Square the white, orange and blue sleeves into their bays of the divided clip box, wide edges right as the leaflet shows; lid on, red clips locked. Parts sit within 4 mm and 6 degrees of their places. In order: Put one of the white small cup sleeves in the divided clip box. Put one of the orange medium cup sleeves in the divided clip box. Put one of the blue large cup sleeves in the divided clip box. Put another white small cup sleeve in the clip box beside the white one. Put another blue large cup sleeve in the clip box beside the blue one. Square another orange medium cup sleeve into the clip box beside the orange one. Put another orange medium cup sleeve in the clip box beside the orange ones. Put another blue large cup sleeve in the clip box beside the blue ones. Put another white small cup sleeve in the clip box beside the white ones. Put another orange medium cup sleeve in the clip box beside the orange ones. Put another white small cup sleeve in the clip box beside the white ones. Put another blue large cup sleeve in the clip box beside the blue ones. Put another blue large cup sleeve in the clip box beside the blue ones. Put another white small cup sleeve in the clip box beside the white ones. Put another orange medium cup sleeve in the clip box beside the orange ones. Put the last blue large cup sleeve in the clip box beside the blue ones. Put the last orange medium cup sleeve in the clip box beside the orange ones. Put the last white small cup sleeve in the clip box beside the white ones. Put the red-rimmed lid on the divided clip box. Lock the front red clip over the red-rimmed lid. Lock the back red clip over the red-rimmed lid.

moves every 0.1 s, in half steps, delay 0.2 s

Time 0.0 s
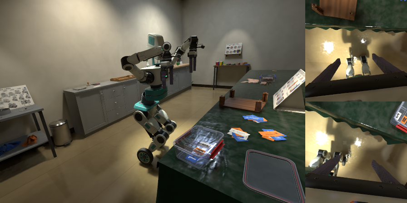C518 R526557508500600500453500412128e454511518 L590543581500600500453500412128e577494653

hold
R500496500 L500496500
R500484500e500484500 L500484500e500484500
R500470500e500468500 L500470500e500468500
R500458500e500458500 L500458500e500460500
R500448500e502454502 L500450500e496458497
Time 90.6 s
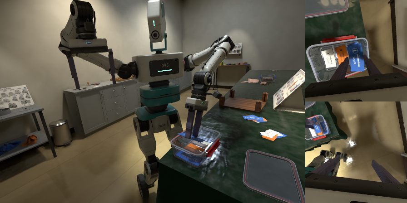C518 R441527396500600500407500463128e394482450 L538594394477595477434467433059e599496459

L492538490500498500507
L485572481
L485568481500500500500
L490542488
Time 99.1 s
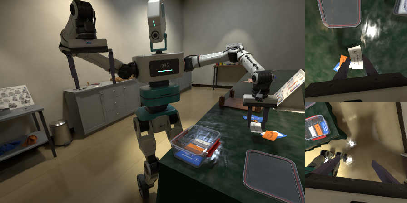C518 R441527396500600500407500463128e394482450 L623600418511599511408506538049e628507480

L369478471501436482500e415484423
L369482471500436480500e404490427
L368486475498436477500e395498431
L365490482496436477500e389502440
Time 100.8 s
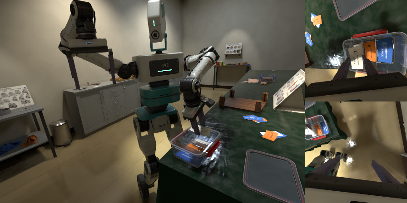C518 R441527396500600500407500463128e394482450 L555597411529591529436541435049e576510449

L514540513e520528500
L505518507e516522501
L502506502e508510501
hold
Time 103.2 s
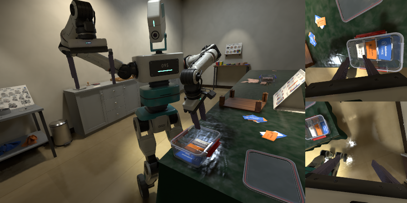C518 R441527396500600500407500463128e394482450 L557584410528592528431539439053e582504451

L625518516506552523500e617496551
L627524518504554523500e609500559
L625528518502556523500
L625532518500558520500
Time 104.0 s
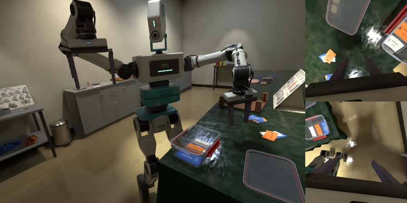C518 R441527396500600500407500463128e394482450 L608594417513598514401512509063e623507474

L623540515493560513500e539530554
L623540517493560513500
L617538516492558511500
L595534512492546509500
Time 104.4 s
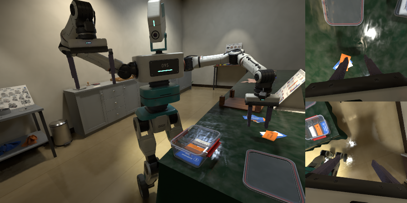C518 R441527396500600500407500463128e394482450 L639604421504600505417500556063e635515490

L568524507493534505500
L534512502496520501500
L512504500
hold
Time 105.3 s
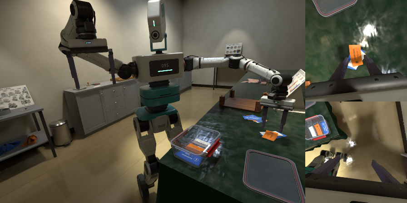C518 R441527396500600500407500463128e394482450 L654609423500600500435500576063e637521493

L500526498
L500510500
hold
hold
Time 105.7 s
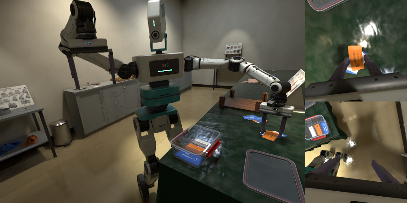C518 R441527396500600500407500463128e394482450 L655618423500600500435500576063e636525491

L500508500500500500493
hold
hold
hold
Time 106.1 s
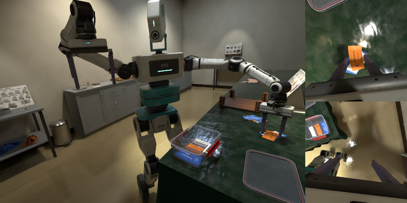C518 R441527396500600500407500463128e394482450 L655618423499600501435499576063e636525491

L502508500498500498495
hold
hold
hold
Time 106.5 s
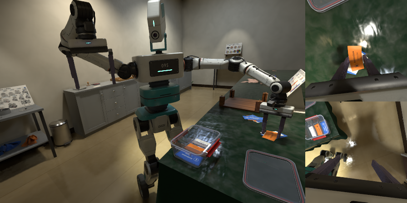C518 R441527396500600500407500463128e394482450 L655618423500600500435500576055e636525491

L500494500500500500490
L494478499500502500490
L462456485498518500500
L425440467498534500500
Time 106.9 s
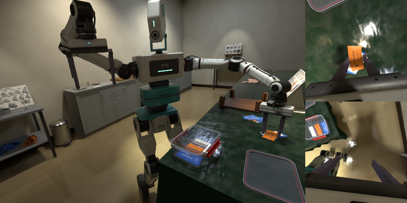C518 R442527395500600500407500463128e394482450 L655617423500600501435499576054e636525491

L398440450500546498500e484466468
L383446439502552500500e471468450
L376456436502552500500e462476442
L372464437500552502500e457486437
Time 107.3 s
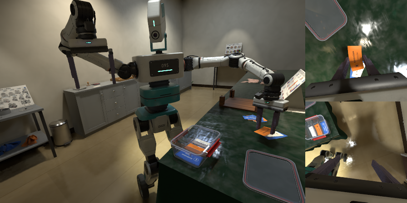C518 R441527396500600500407500463128e394482450 L637605415501600500458500591054e635519489

L368470442500552502500e451490436
L366474446500552500500e444488439
L362482455500552500500e440492440
L358486465500554502500e437496443
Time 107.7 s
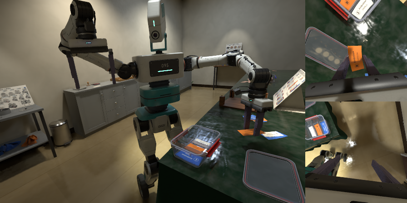C518 R441527396500600500407500463128e394482450 L608598402500600500497500600054e625515475

L355492481500554502500e440498452
L356496495500552500500e441498458
L357502514500552500500e442498463
L362506529500550502500e449498470
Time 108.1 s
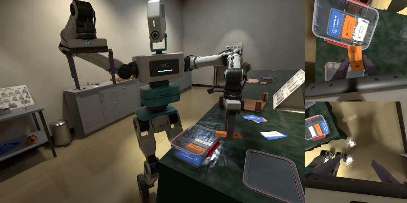C518 R441527396500600500407500463128e394482450 L573595395501600500542499591054e608513460

L390506534500540502500
L425504531500530502500
L462504517500516502500
L487502506
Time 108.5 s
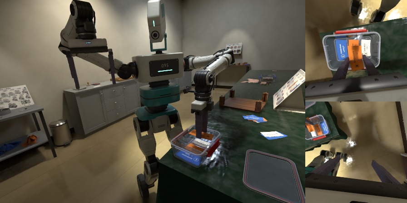C518 R441527396500600500407500463128e394482450 L549596402501600500568500573054e599513455

hold
hold
L500500500
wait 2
L500540500500500500506
L502578500
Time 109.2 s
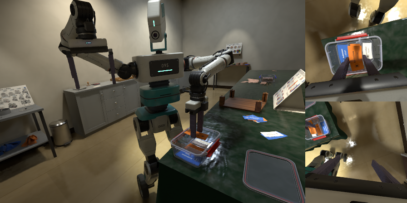C518 R441527396500600500407500463128e394482450 L547596403500600500570500572054e599513455

L502572500
L500544500e494518497
L500520500
L500506500
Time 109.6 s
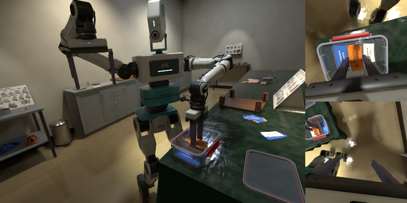C518 R442527395500600500407500463128e394482450 L547609403500600500570500572055e598520454

hold
hold
L500500500
hold
hold
L500500500500500500510
L500500500500500500503
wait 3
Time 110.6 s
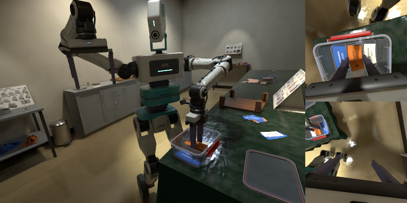C518 R441527396500600500407500463128e394482450 L547611403500600500570500572055e597521454

hold
hold
L500480500
L500458500
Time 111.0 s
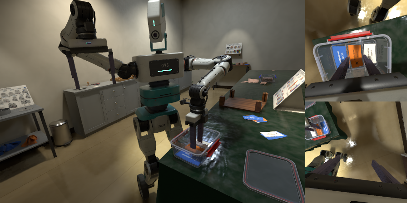C518 R441527396500600500407500463128e394482450 L547611403500600500570500572058e597521454

L500436500
L508428501
L549446509502490500500e538464524
L594474520502482500500e567474541
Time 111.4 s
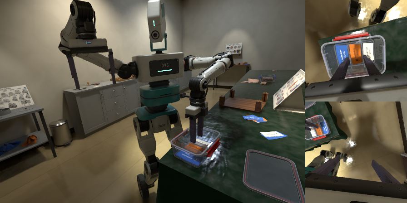C518 R441527396500600500407500463128e394482450 L548598403500600499570500572058e600514455

L623490525500476500500e583488555
L637498530500474500500e585492565
L641504531502474500500
L639506530502474500500
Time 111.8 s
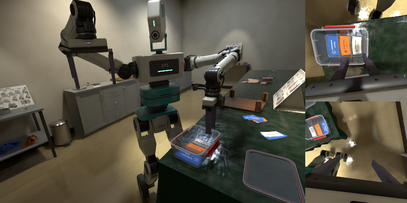C518 R442527396500600500407500463128e394482450 L572595408500600499557501582058e617510467

L639510530502474498500
L641512531500474498500e550506567
L641516531500474498500e543504565
L639516528500472498500e534510557
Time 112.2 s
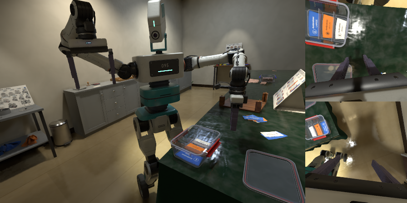C518 R441527396500600500407500463128e394482450 L599596414499600500541500591058e628512479

L639522528500472498500e527516550
L637526528500474500500e521518541
L637532528500474500500e514522531
L631536529500474498500e509524518
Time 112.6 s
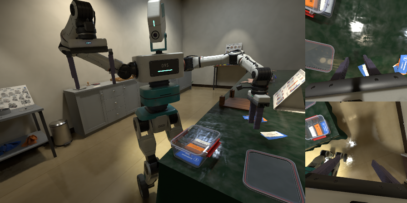C518 R441527396500600500407500463128e394482450 L630600421500600500522500598058e636514492

L603536524500478498500e503520505
L571530513500486498500
L536518505498492498500
hold
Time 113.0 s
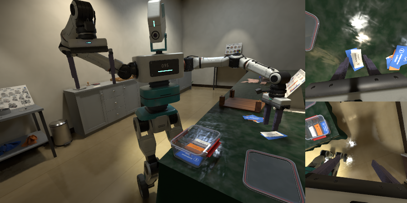C518 R442527396500600500407500463128e394482450 L656608426499600500504500600058e638519496

L502500500500500498500
hold
hold
hold
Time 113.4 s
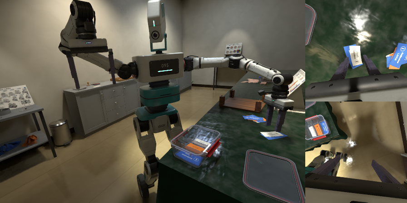C518 R441527396500600500407500463128e394482450 L659609427500600500502500600058e638521496

L500530498
L500558498
L502552500
L500526500
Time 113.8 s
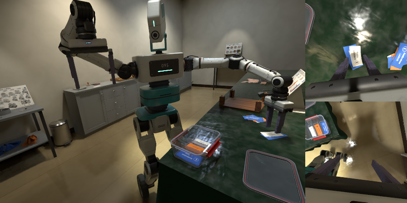C518 R441527396500600500407500463128e394482450 L659616427500600500502500600058e637524494

L500510498
hold
hold
hold
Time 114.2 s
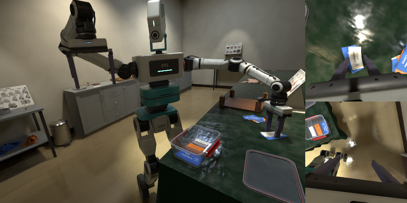C518 R441527396500600500407500463128e394482450 L659619426500600500502500600057e637526494

L500506502502500500494
hold
hold
hold
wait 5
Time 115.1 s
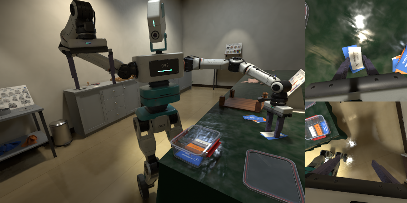C518 R441527396500600500407500463128e394482450 L659619426500600500502500600051e637526494

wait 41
L500506502502500500495
hold
hold
hold
hold
L499506504
hold
hold
L499494504502500500490
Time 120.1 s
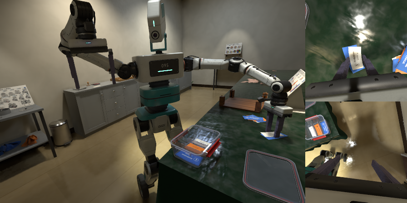C518 R441527396500600500407500463128e394482450 L659619426500600499502501600050e637526494

L493478503502502500500
L462456495503510496500
Re500500498 L423444487507518493500e497458493
L395444484512522492500e489456473
L379450481514524492500e480462464
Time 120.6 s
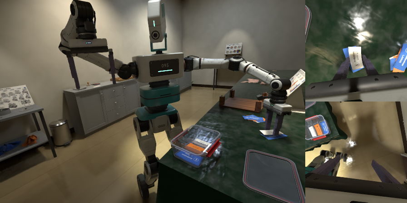C518 R442527396500600500407500463128e394482450 L653612426502600501507499600050e638520494

L372458480514526492500e472470452
L370464479514528492500e463478438
L370468479516526493500e452476432
L368472479515526495500e441484424
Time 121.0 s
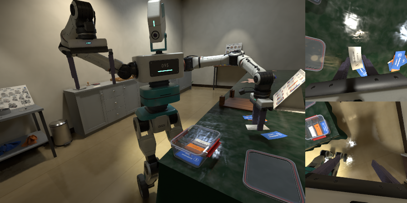C518 R441527396500600500407500463128e394482450 L626602421510599509526488596049e632513484

L368476479515526495500e429486421
L366480479515526495500e418494419
L366484479515526495500e407498423
L366488479517524497500e394502427
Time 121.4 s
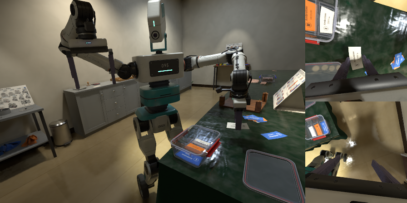C518 R441527396500600500407500463128e394482450 L601596417517597517541477588049e621510471

L368492479517524497500
L370496479515524497500
L393504484513520498500
L425508488508514500500
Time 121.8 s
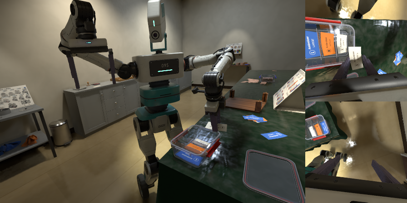C518 R441527396500600500407500463128e394482450 L568593412525593526558464573049e590513451

L461506493504508501500
hold
hold
hold
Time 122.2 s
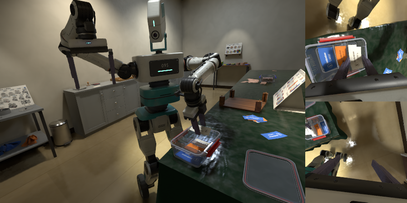C518 R441527396500600500407500463128e394482450 L554594410529591530564459565049e579516448

hold
L512538510500500500506e514510503
L523570521e526522505
L523564521
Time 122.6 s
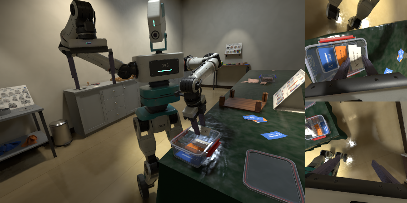C518 R441527396500600500407500463128e394482450 L554595410528591529564460565049e580517448

L514540513
L505520507
hold
hold
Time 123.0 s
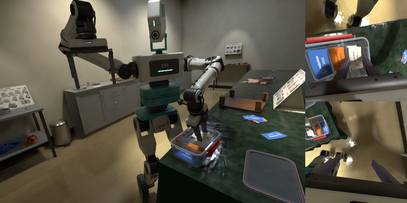C518 R441527396500600500407500463128e394482450 L558607414528591529564459565050e584522449

hold
hold
hold
L500500500500500500510
L500500500500500500503
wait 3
